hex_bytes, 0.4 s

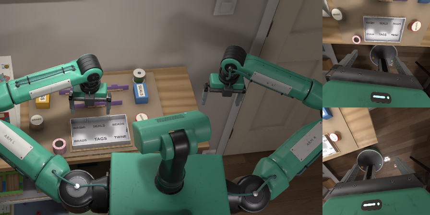R 336 1268 1063, 0 100 -1, 100 0 4, 110. L -115 1324 1034, 0 100 -1, 100 0 4, 110. Base. Camera 1570, 8 78 62, 100 -10 0

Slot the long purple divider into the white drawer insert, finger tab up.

7DF8057F48078028000007E08047F2804806800000905721720
